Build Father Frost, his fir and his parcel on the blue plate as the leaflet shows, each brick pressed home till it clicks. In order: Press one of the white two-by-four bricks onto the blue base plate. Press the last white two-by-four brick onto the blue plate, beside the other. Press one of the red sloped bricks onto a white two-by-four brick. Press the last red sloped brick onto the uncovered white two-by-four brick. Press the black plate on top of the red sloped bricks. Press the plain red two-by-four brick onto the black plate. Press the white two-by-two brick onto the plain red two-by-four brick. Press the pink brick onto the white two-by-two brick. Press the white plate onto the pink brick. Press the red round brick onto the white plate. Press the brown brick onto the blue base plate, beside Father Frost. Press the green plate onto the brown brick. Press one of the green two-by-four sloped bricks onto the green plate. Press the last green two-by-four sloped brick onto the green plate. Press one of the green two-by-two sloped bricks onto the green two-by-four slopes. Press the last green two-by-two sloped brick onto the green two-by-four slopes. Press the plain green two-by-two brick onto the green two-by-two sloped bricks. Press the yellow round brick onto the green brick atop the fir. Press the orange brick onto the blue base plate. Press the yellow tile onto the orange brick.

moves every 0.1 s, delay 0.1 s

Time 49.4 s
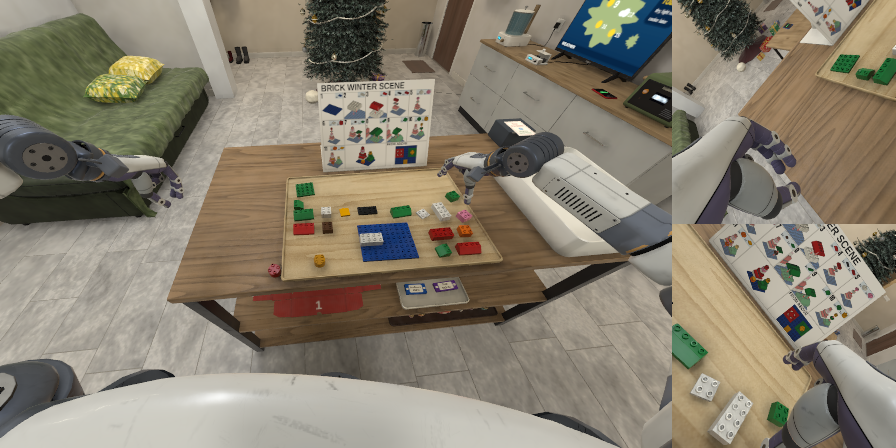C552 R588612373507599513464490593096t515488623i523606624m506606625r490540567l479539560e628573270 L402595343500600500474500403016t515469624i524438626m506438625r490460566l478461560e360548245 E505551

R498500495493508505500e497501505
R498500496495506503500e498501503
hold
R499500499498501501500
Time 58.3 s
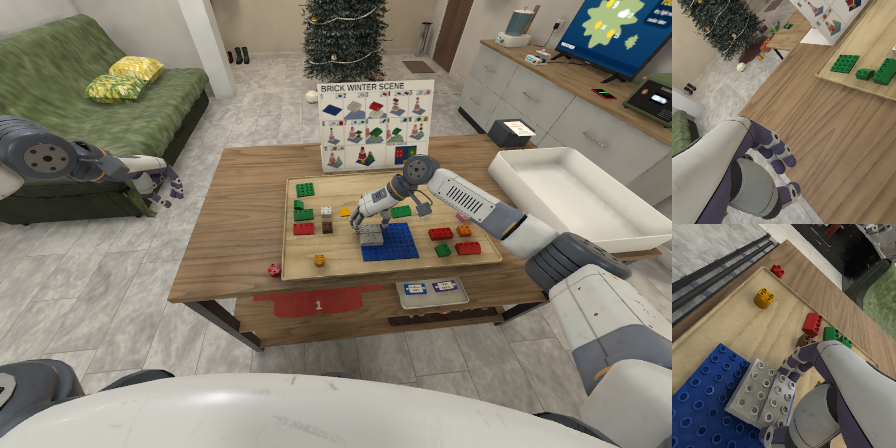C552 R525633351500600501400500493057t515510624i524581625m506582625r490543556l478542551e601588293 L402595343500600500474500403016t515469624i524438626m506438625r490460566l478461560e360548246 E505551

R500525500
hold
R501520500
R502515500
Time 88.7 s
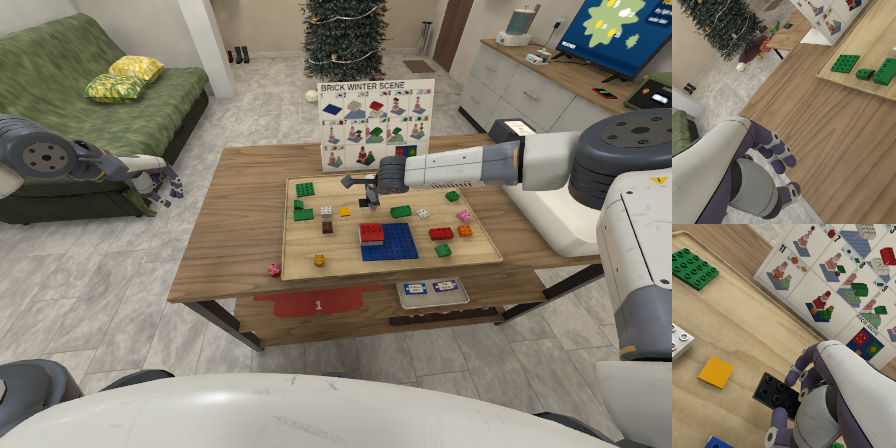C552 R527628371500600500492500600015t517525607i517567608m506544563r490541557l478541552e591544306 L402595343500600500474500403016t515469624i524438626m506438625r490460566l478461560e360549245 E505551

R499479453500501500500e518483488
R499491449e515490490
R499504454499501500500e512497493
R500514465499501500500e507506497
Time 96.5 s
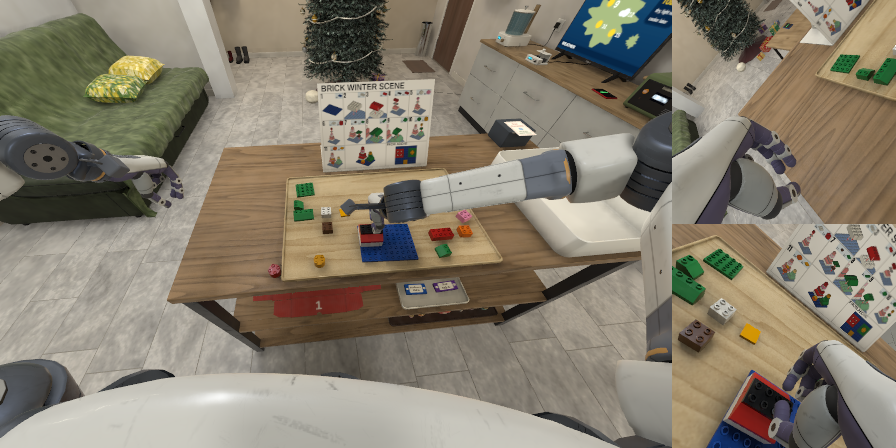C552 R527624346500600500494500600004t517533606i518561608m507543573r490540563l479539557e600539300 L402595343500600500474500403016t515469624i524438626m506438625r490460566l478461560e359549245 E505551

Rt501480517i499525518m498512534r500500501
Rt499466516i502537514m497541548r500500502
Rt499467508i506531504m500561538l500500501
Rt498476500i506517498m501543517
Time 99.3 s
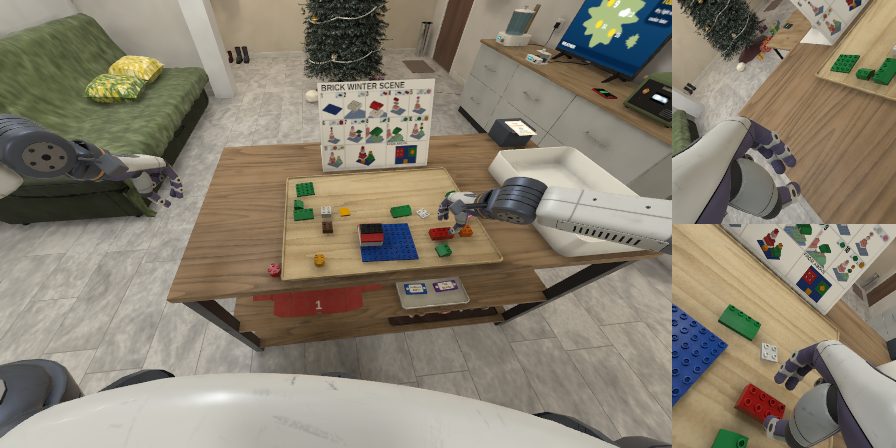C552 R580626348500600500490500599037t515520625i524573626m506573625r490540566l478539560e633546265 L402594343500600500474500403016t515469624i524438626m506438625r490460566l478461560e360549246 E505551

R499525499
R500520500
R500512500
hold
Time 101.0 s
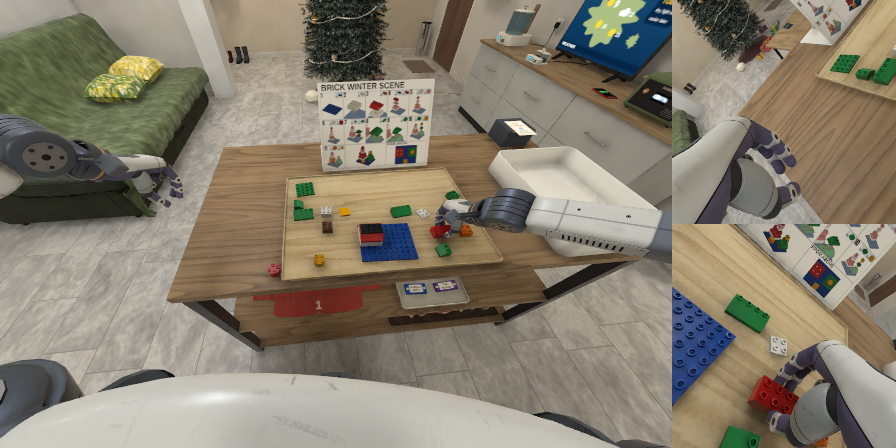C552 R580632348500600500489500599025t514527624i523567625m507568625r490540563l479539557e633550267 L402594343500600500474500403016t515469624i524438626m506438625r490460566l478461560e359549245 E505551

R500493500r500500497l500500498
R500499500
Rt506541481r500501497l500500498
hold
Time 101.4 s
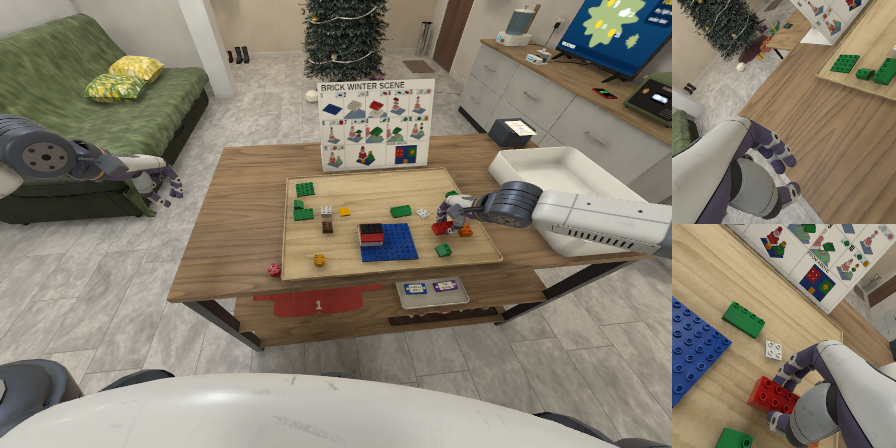C552 R579628348500600500489500599025t514527624i525566625m508567625r490540559l479540554e633548265 L402594343500600500474500403016t515469624i524438626m506438625r490460566l478461560e359549245 E505551

R500497500r500501498l500501498e500495500
R500491500
R498484500
R494477499500501500500t507541480r500501499l500501499
R483476499
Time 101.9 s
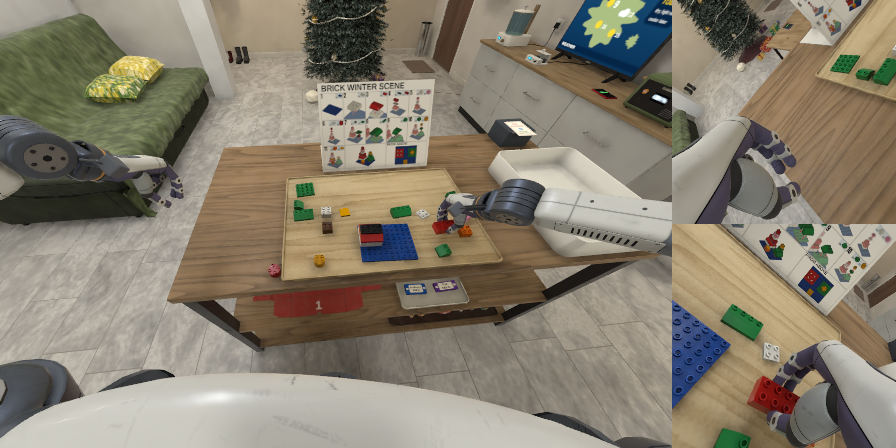C552 R579626348500600500489500599025t514527624i525566625m508567625r490541557l478541552e633547265 L402595343500600500474500403016t515469624i524438626m506438625r490460566l478461560e359549245 E505551

R469482499500502500500
R455489499500502500500r499501499e483492529
R447492499499503500500
R443492498500503500500
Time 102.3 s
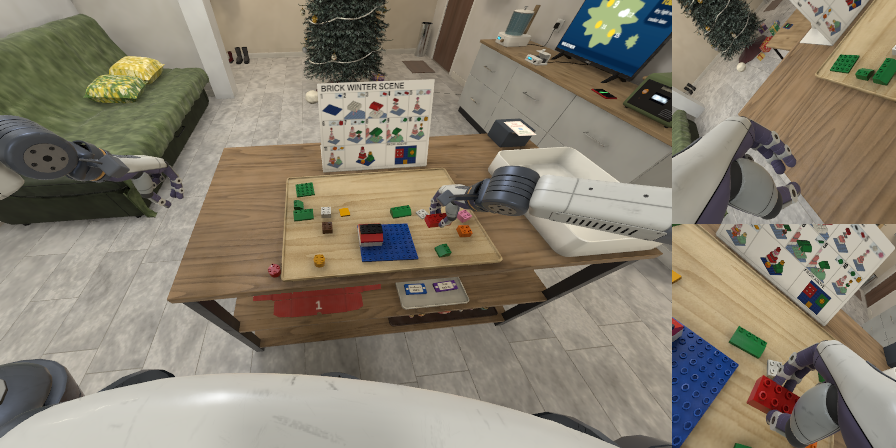C552 R569618348500600501491499600025t515527624i525567626m508568625r490542556l478542551e630544270 L402595343500600500474500403016t515469624i524438626m506438625r490460566l478461560e359549246 E505551

R443492497500503500500
R444493497500503500500e466495540
R444493498500503500500e461491540
R446498498500503500500
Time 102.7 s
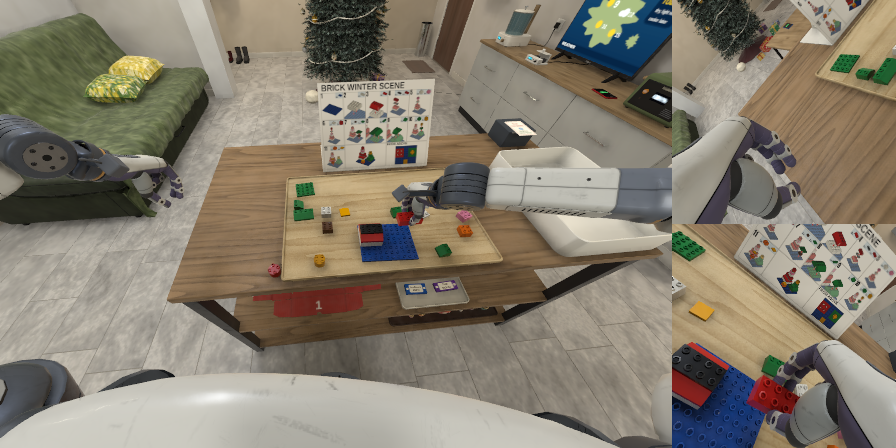C552 R550615347500600500495500600025t515527624i525567626m508568625r490543556l478542551e620542285 L402595343500600500474500403016t515469624i524438626m506438625r490460566l478461560e360549246 E505551

R452507498500503500500
R463513499
R475515499500501500500t507540481
R487512499
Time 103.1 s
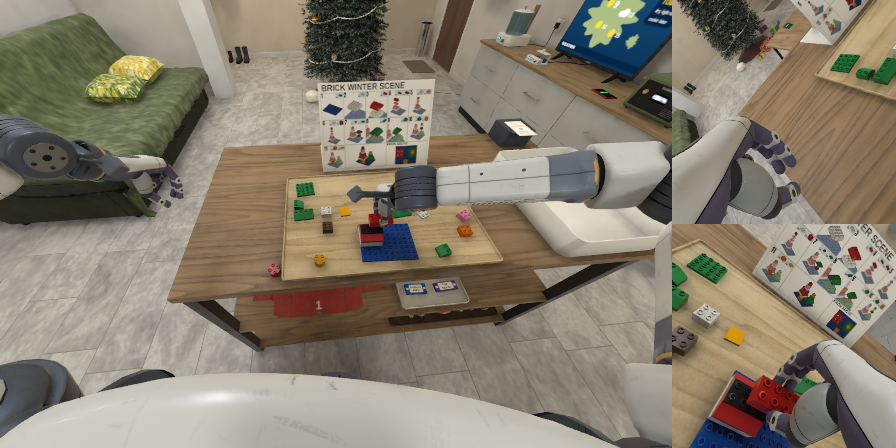C552 R529617346501600500499500600025t515527624i525567626m508568625r490543556l478542551e606542298 L403595343500600500474500403016t515469624i524438626m506438625r490460566l478461560e360549245 E505551

R495507499
R499502500
hold
hold
R499504498500499500500
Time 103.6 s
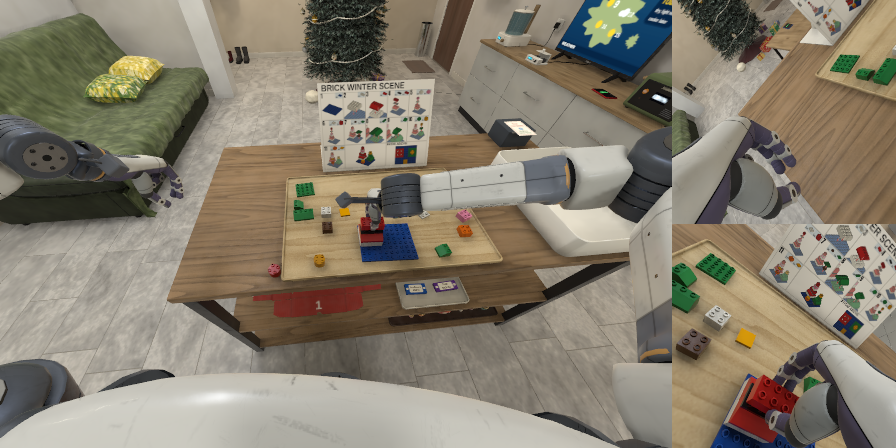C552 R525620346501600500499500600025t516527624i525567626m508567625r490543556l478542551e602545300 L402595343500600500474500403016t515469624i524438626m506438625r490460566l478461560e359549246 E505551

R498508497500497500500
R500508498
R502503502
R503503503
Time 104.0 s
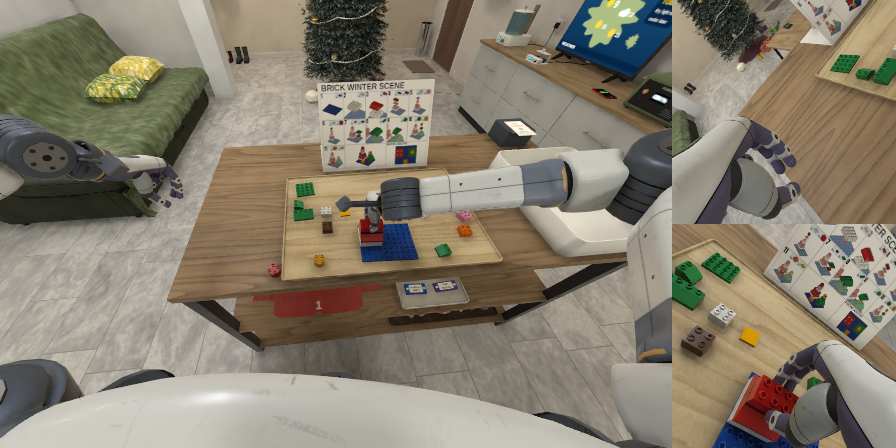C552 R525621345500600501497499600025t516527624i525567626m508567625r490543556l478542551e602546300 L402595343500600500474500403016t515469624i524438626m506438625r490460566l478461560e359549246 E505551

hold
R500502501e498497501
R498502499
R499502497
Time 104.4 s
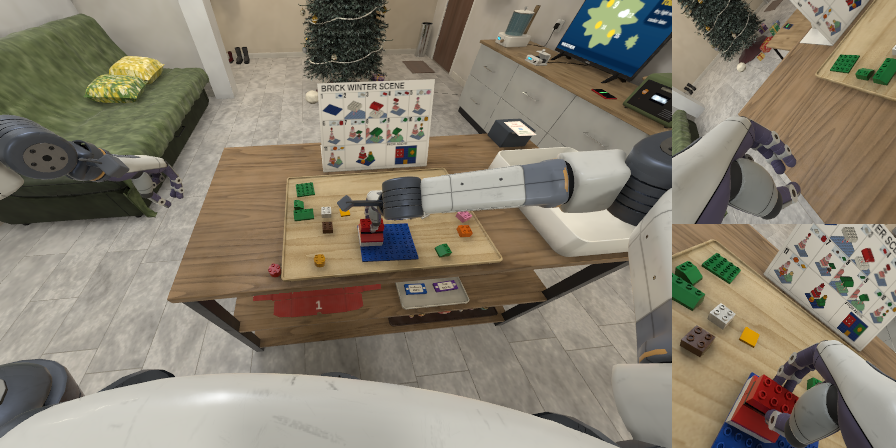C552 R525621346500600501496499600025t516527624i525567626m508567625r490543556l478542551e603545300 L402595343500600500474500403016t515469624i524438626m506438625r490460566l478461560e360549246 E505551

R501502497
R502502500
R503502503
R501503503
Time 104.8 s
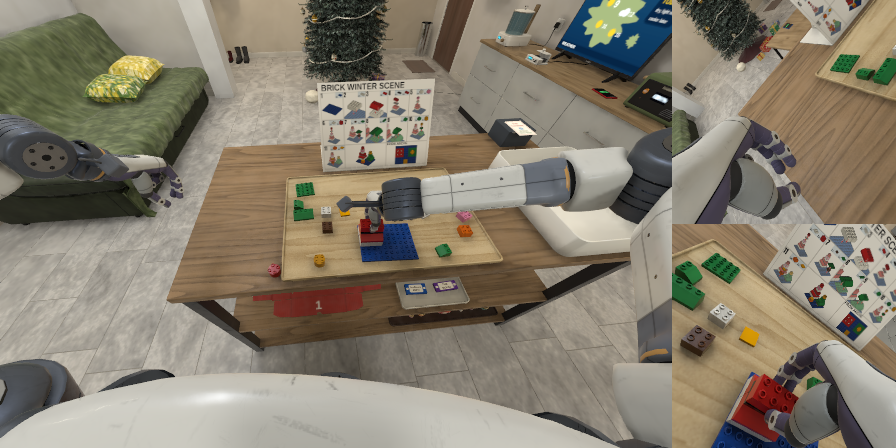C552 R525621345500600501497499600025t517527624i525567626m508567625r490543556l478542551e603545300 L402595343500600500474500403016t515469624i524438626m506438625r490460566l478461560e360549245 E505551

R500505501
R499510500
R500516499
R500521500
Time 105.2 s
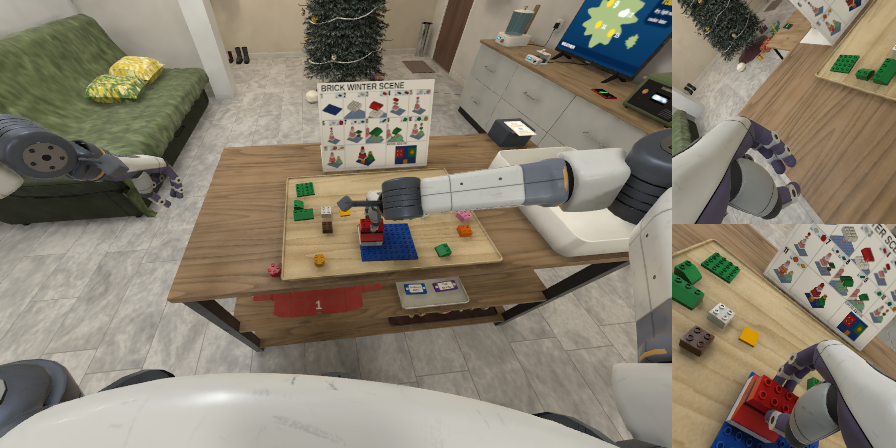C552 R525622346500600501497499600025t516527624i525567626m508567624r490543556l478542551e602545301 L402594343500600500474500403016t515469624i524438626m506438625r490460566l478461560e359549246 E505551

R500524500t504541481m498481492
R500524499
R501521499
R501516499
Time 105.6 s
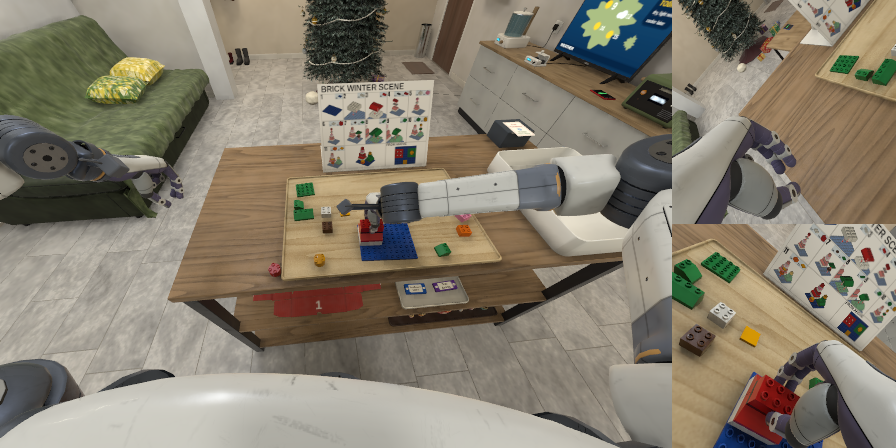C552 R525624347500600503497497600025t515526624i524565625m507566623r490543556l478542551e602548302 L402594344500600501474501403016t515469624i524438626m506438625r490460566l478461560e359549247 E505551

R501512499e499502501
R501511499e499501501
Re499503501
hold
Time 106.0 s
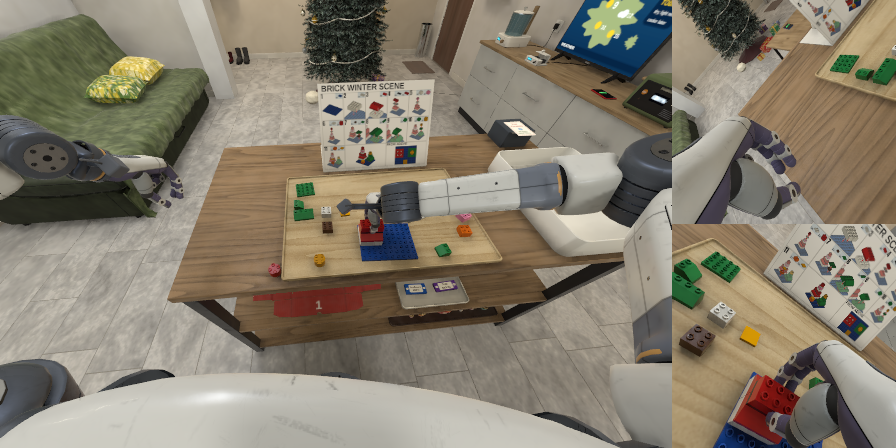C552 R525623347500600502497498600025t515526624i524565625m507566623r490543556l478542551e602547301 L402595343500600500474500403016t515469624i524438626m506438625r490460566l478461560e360549246 E505551

hold
R501507499t502523493i498489497m499491497
R501502499t499500500i500499500m500499500
R501502499t500498500i500502500m500502500
Rt500496500i500504500m500503500
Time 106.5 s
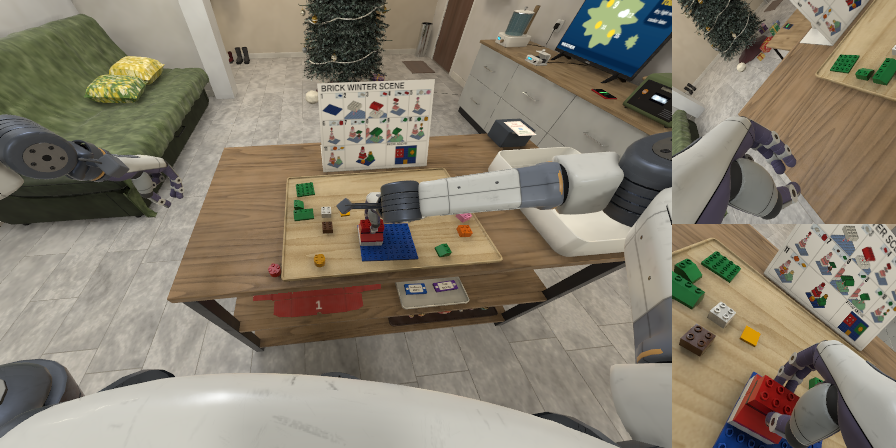C552 R525623346500600501497499600026t515525624i524566625m506567623r490543556l478542551e602546301 L402595343500600500474500403016t515469624i524438626m506438625r490460566l478461560e360549246 E505551

R500501498t500494500i500506500m500507501r500499502l500499501
R500498499t500495500i500506500m500508501r501497503l501497503
R500492500t500498500i500503500m500506501r500498506l500499504
R499485502t500501500m500500501r500499504l501499503
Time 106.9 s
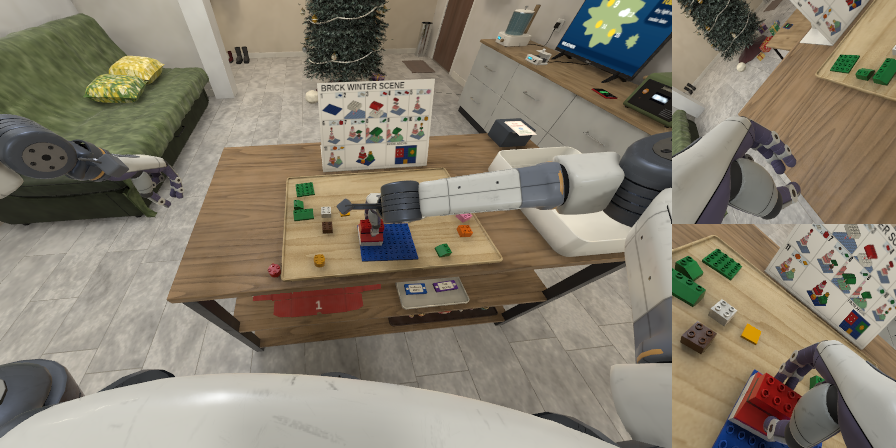C552 R525624346500600500497500600037t515520624i524571625m507572624r490542557l478541552e602546300 L402594343500600500474500403016t515469624i524438626m506438625r490460566l478461560e359549246 E505551

R493479505r500500503l500501504e494485502
R485477510r500500502l501499504
R471486520r500500502l501499504
R460498530500499500500r500500502
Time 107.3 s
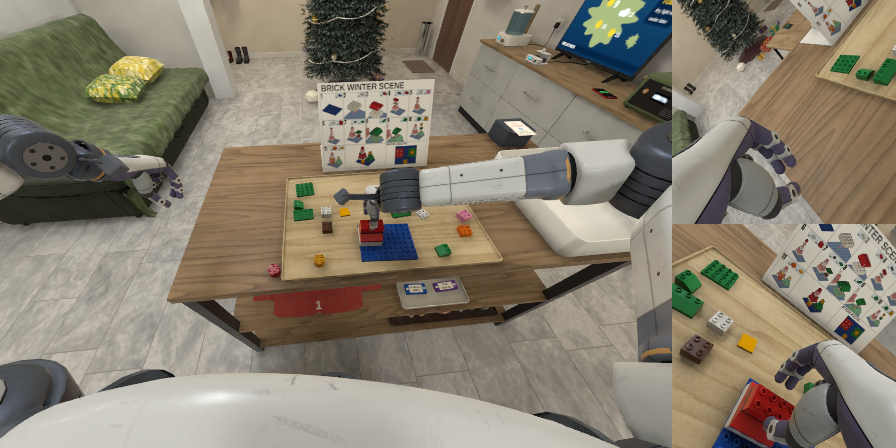C552 R523617347500600500497500600039t515520624i524573625m507574625r490540562l478540557e600542301 L402595343500600500474500403016t515469624i524438626m506438625r490460566l478461560e359549246 E505551

R452511536r500500502l500500501e450509524
R451516537r500500502
R453519534
R458519530
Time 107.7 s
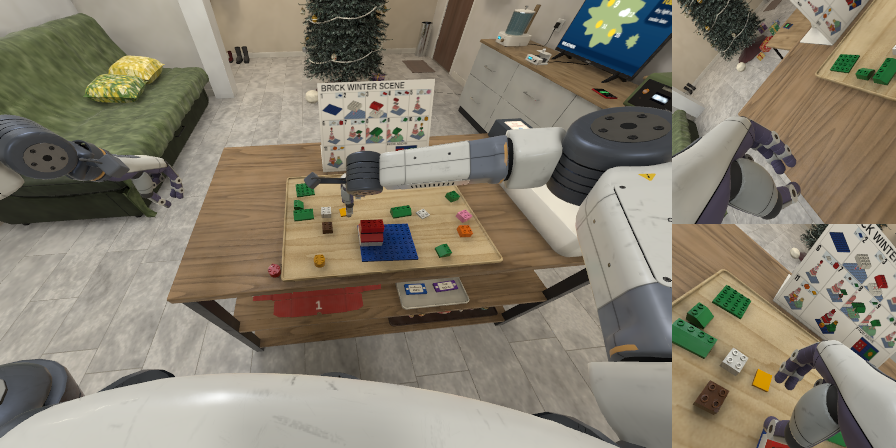C552 R507618360501600500496500600039t515520624i524573625m507573625r490540565l479539559e583544309 L402595343500600500474500403016t515469624i524438626m506438625r490460566l478461560e360549245 E505551

R468518524
R479515517
R490510509e485506502
hold
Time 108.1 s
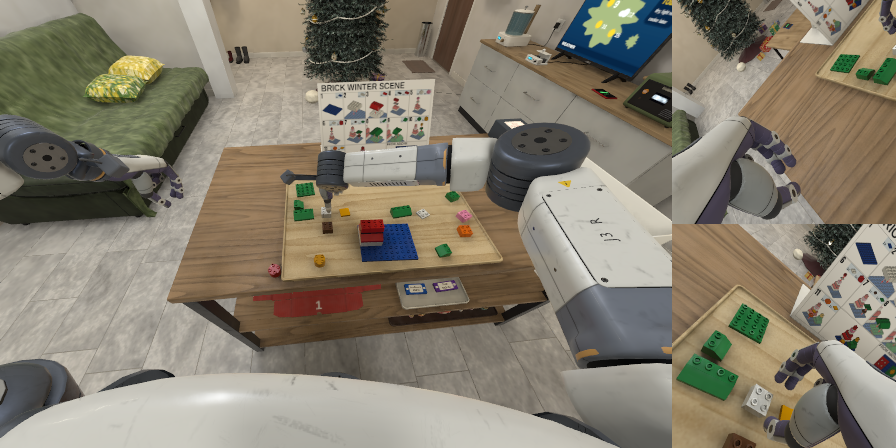C552 R493625369501600500496500600039t515520624i524573625m507573625r490540566l479539559e568552313 L403595343500600500474500403016t515469624i524438626m506438625r490460566l478461560e360549245 E505551

hold
R500500499
hold
R500506500
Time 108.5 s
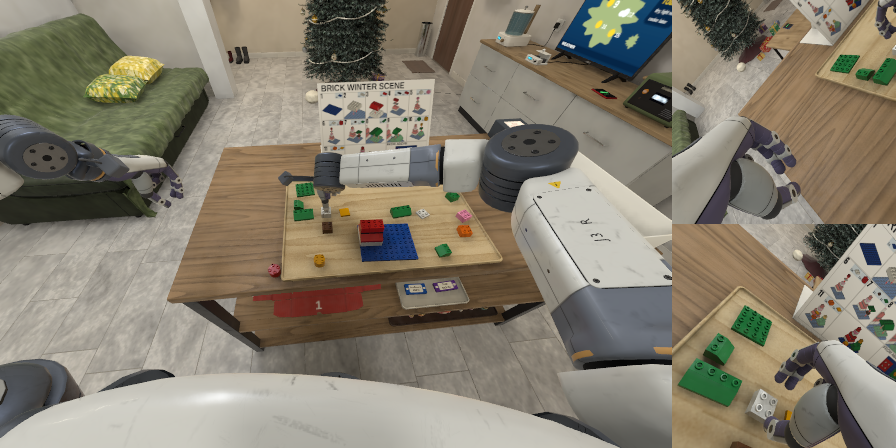C552 R492626370500600500496500600039t515520624i524573625m507573625r490540566l479539559e566552314 L402595343500600500474500403016t515469624i524438626m506438625r490460566l478461560e359549246 E505551

R500515499500499500500
R500522499
R500522499
R500516500
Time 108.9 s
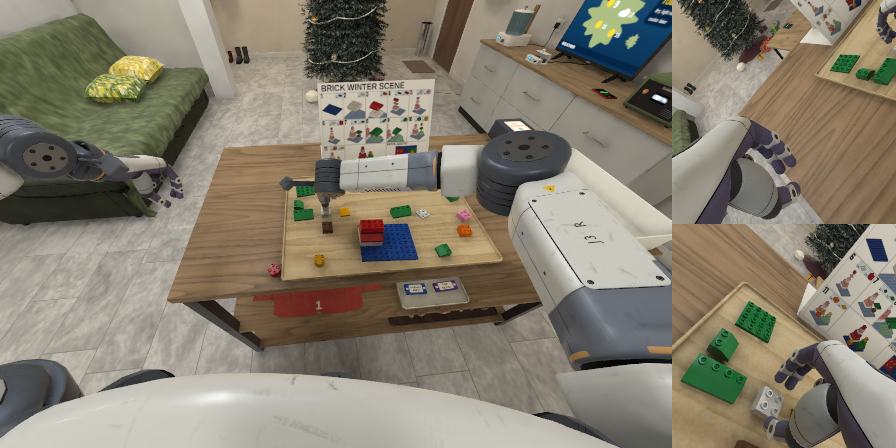C552 R492631370500600500495500600039t515520624i524573625m507573625r490540566l479539559e566555314 L402595343500600500474500403016t515469624i524438626m506438625r490460566l478461560e359549246 E505551

R500508500
hold
hold
R500501500t500505500i500495500m500495500
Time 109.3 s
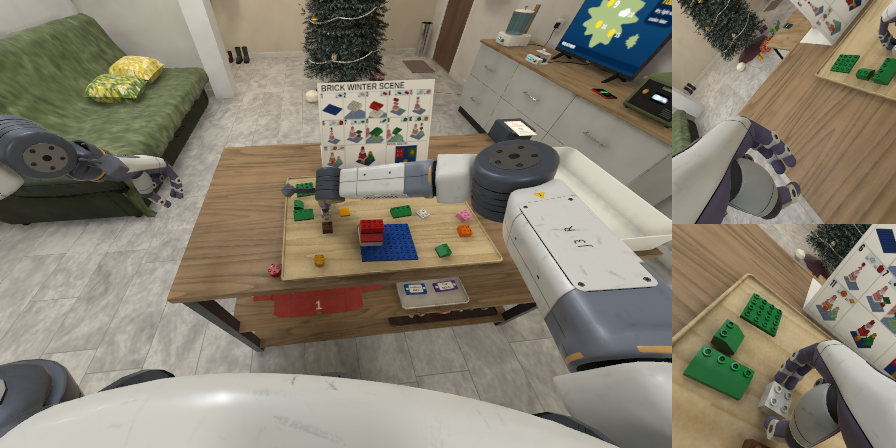C552 R492635370500600500495500600039t515520624i524573625m507573625r490540566l479539559e566558313 L402595343500600500474500403016t515469624i524438626m506438625r490460566l478461560e359549246 E505551

R500502500
Rt500505500i500495500m500495500
Rt500504500i500495500m500495500
Rt500501500i499499500m500499500
Rt502516496i498492498m499493497r500500499l500500499
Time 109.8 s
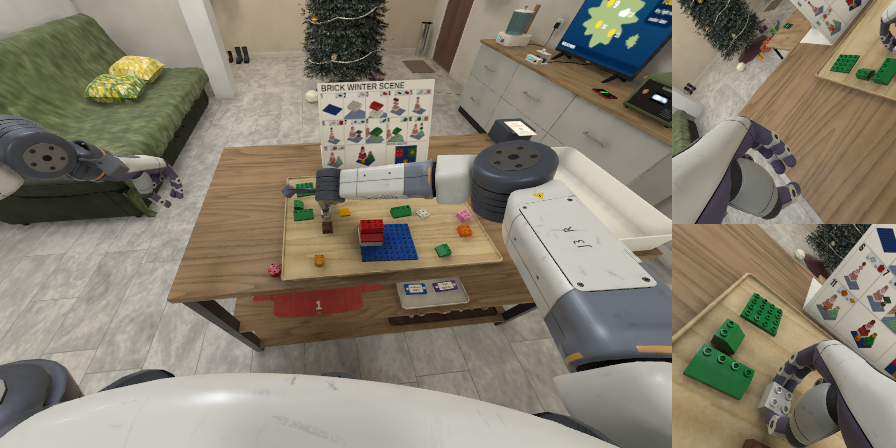C552 R492635370500600501495500600029t515524625i524568626m507568626r490540566l479539559e566558313 L402595343500600500474500403016t515469624i524438626m506438625r490460566l478461560e359549246 E505551

R500497500t503532488i498485495m499486494r500500497l501500497
R500492500t505542481i498479492m499481491
R500483501t505540482r500500497l501501497e500487501
R500479500t505540481i497478492m499479491r500500497l501501497
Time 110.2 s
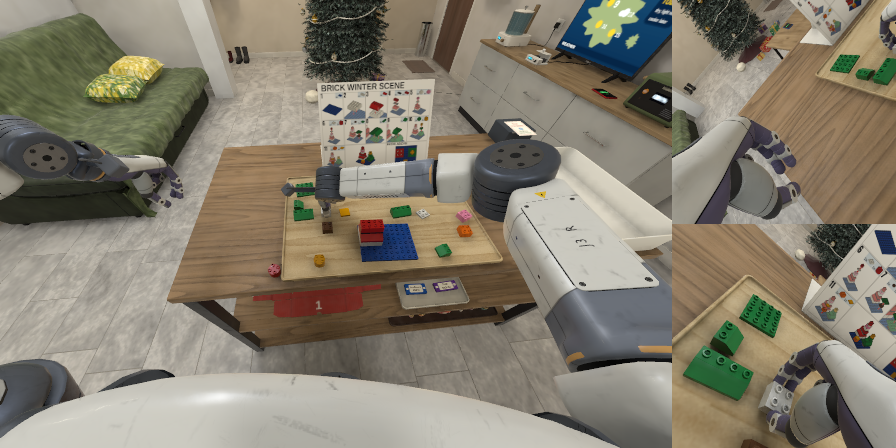C552 R492633370500600500495500600025t515527624i524567625m507567625r490540563l479539557e566557313 L402595343500600500474500403016t515469624i524438626m506438625r490460566l478461560e359549245 E505551

R500484500
Rr500500497l500500498
hold
Rr500501497l500500498
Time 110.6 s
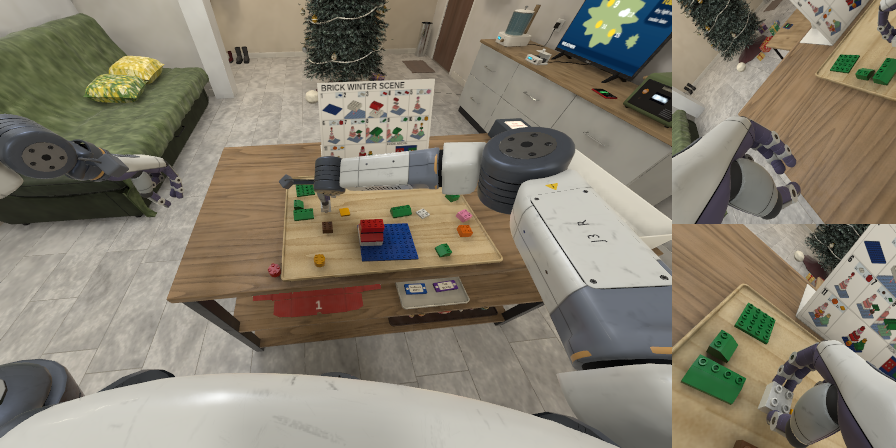C552 R492628370500600500495500600025t514527624i525567625m507568625r490540559l479540554e566553314 L402594343500600500474500403016t515469624i524438626m506438625r490460566l478461560e359549246 E505551

hold
R500497500
R500490500t506540481r499501499l500501499
R500480500
R501469499
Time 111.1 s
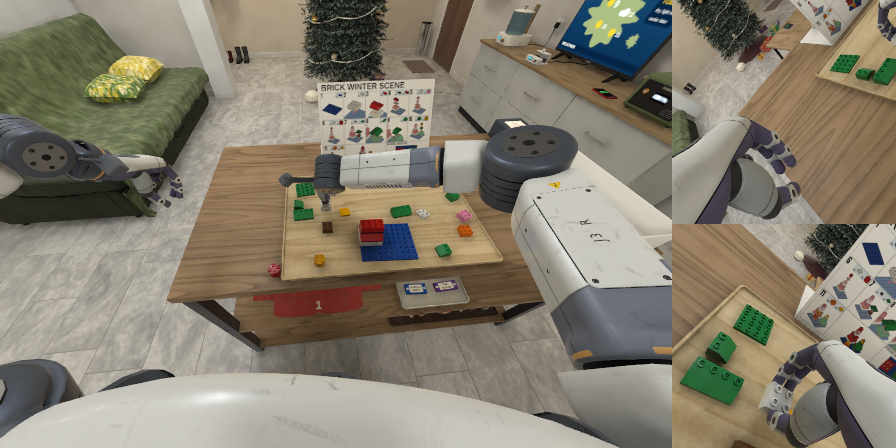C552 R492626370500600500495500600025t514527624i525567625m507568625r490541557l479540552e567552313 L402594343500600500474500403016t515469624i524438626m506438625r490460566l478461560e359549245 E505551

R507466494r500502499l500501499
R517472487500501500500e522479495
R530481479e532480492
R540485472499502500500
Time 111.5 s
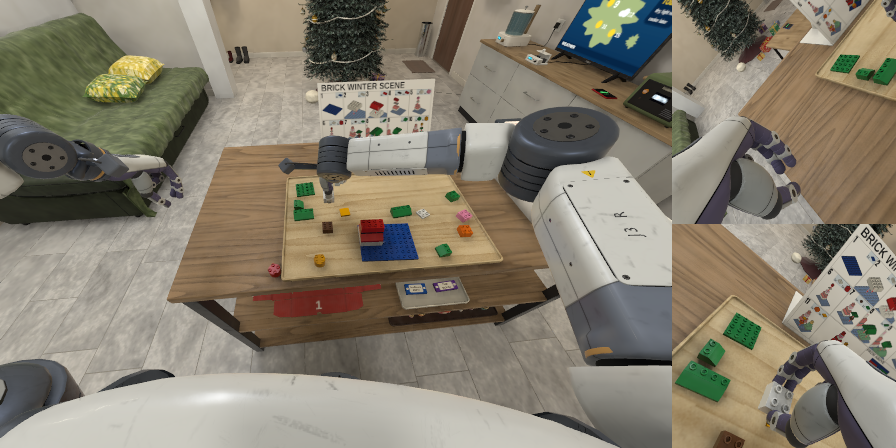C552 R495615368500600501495499600025t514527624i525567625m507568625r490543556l478542551e572546312 L403595343500600500474500403016t515469624i524438626m506438625r490460566l478461560e360549246 E505551

R546488468
R548489466499502500500
R546495468e548491478
R541504471e541496479
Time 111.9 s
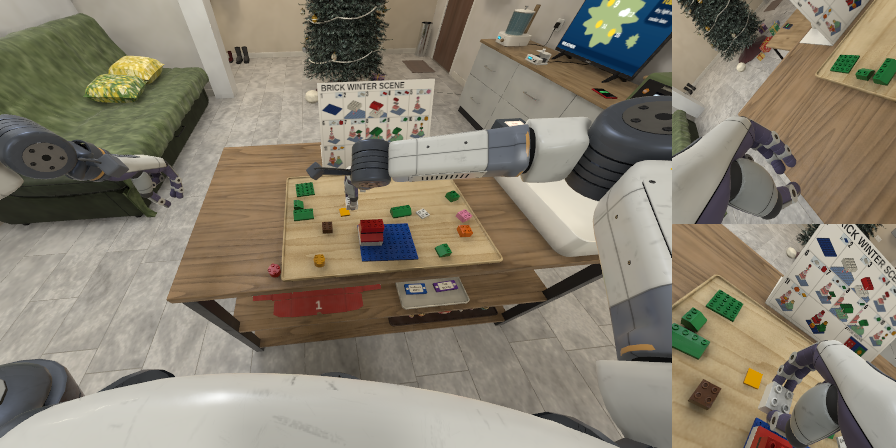C552 R513610355500600500498500600025t514527624i525567625m507568625r490543556l478542551e589540307 L402595343500600500474500403016t515469624i524438626m506438625r490460566l478461560e359549245 E505551

R532512477500501500500
R522515484
R513513491
R506507496499500499500
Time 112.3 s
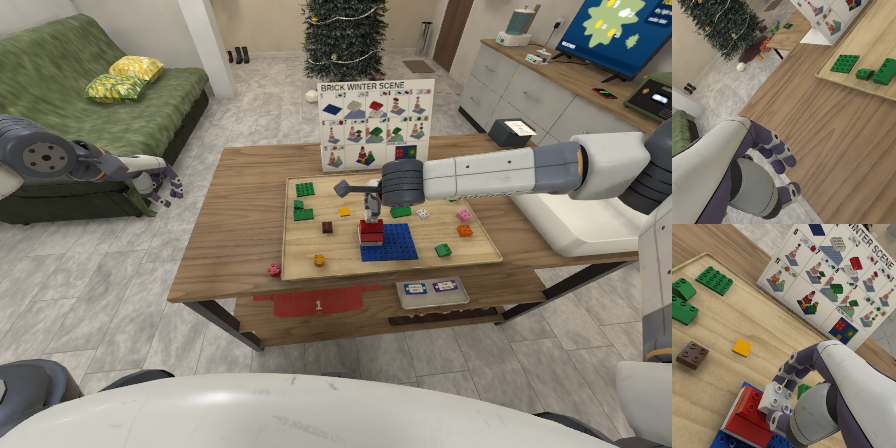C552 R525614346500600501499499600025t514527624i525567625m507567625r490543556l478542551e602541300 L402595343500600500474500403016t515469624i524438626m506438625r490460566l478461560e359549246 E505551

hold
hold
hold
R498505500
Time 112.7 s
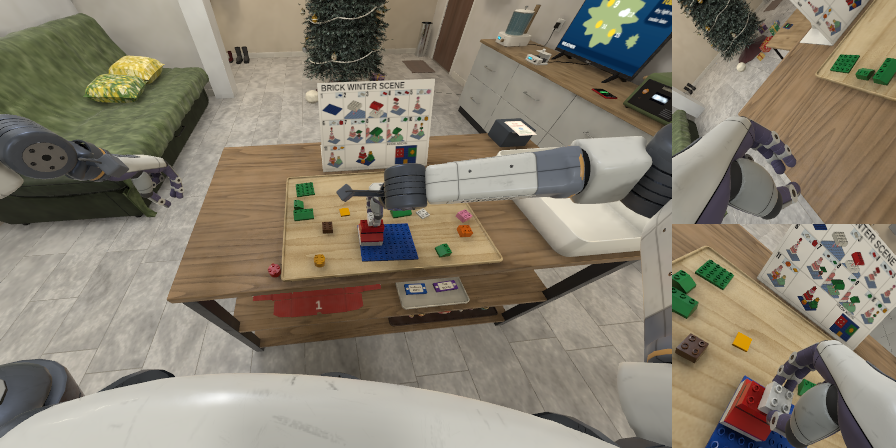C552 R526615346501600500499500600025t514527624i525567625m507567625r490543556l478542551e603541299 L402595343500600500474500403016t515469624i524438626m506438625r490460566l478461560e360549246 E505551

R497509499
R498508500
R502504502t507540481
R503503503
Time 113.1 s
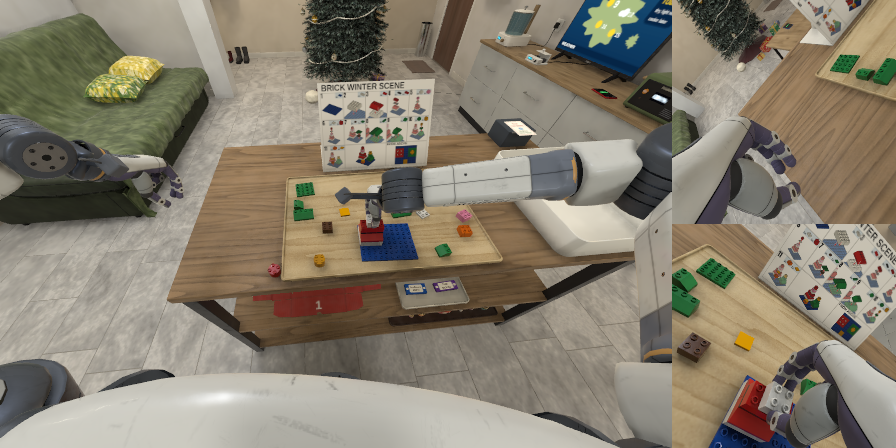C552 R525617346501600500499500600025t514527624i525567625m507567625r490543556l478542551e602543300 L402595343500600500474500403016t515469624i524438626m506438625r490460566l478461560e359549246 E505551

R502503503
R499502501
R497502499
R498502497
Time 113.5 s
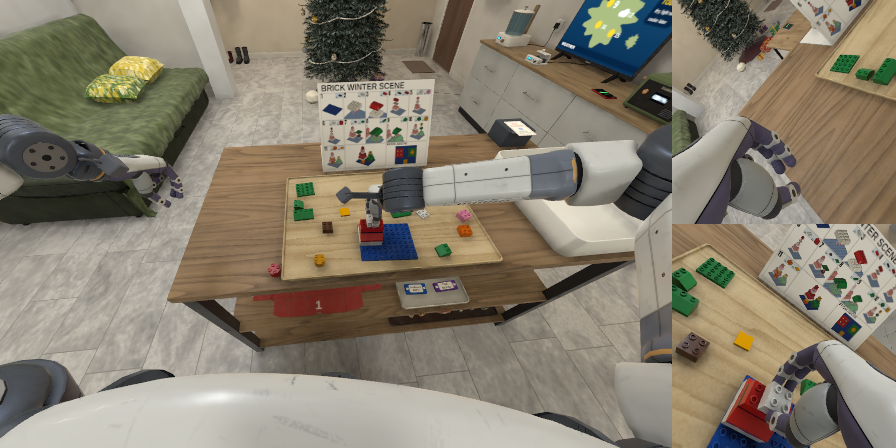C552 R526617346501600500499500600025t515527624i525567625m507567625r490543556l478542551e603543300 L402595343500600500474500403016t515469624i524438626m506438625r490460566l478461560e360549246 E505551

R500502496
R502502499
R502502503
R501502502
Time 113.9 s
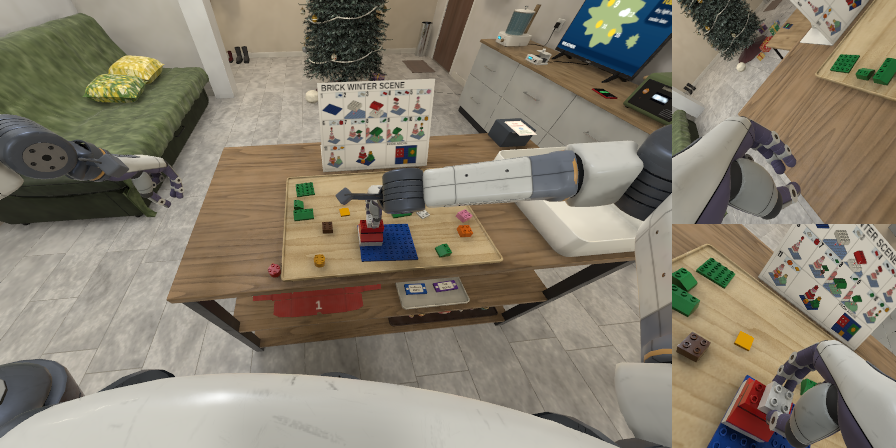C552 R526617346501600500499500600025t515527624i525567625m507567625r490543556l478542551e603543300 L402595343500600500474500403016t515469624i524438626m506438625r490460566l478461560e360549246 E505551

R500504501
R500510500e497502502
R500516500
R500519500
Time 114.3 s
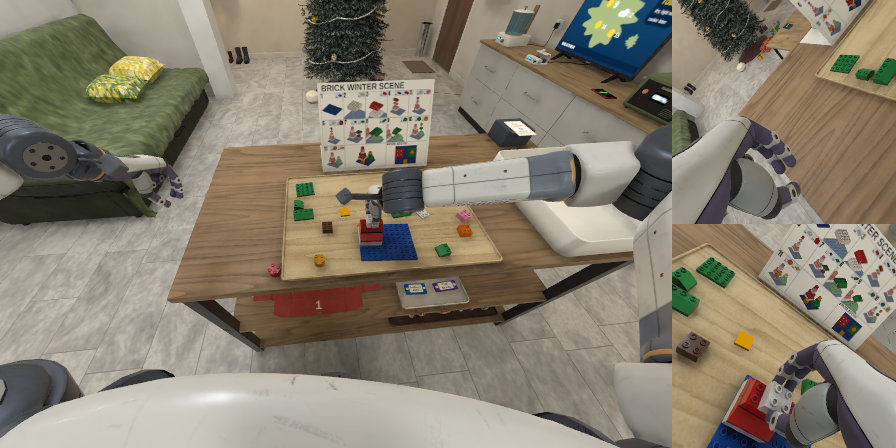C552 R525618346500600501499499600025t515527624i525566625m507567625r490543556l478542551e602543300 L402594343500600500474500403016t515469624i524438626m506438625r490460566l478461560e359549246 E505551

R500522499t505541481m498481492
R500522500
hold
R501516499
